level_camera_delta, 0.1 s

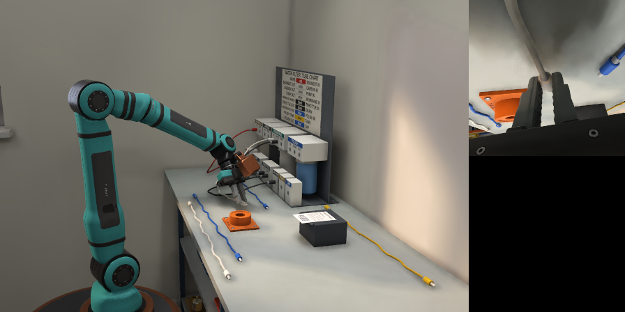R 27 587 1727, 33 79 -52, 84 0 54, 13. Camera 623, 0 24 97, 100 0 0

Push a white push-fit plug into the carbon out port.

R496441523500492500487
